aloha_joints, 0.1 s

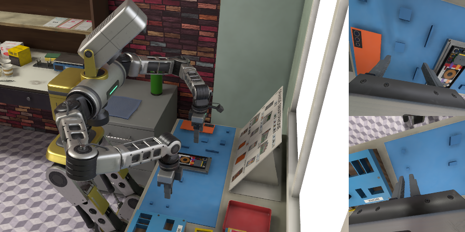R joints 102 59 -108 113 -88 80 -128, 405 -252 72, 0 0 -100, -1 100 0, 14. L joints 75 42 -80 106 79 -93 63, 427 160 50, 1 0 -100, 0 -100 0, 83. Torso joints 351. Base. Camera 658 -1200 994, -21 82 -53, 97 26 2
[1.311, 0.735, -1.390, 1.856, 1.383, -1.627, 1.097, 0.75, 1.774, 1.029, -1.891, 1.972, -1.530, 1.393, -2.226, 0.13, 0.351, 0.000, 0.000, 0.000]

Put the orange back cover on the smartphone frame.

[1.301, 0.929, -1.395, 1.928, 1.411, -1.593, 0.974, 0.75, 1.774, 1.029, -1.891, 1.973, -1.531, 1.393, -2.225, 0.13, 0.351, 0.000, 0.000, 0.000]
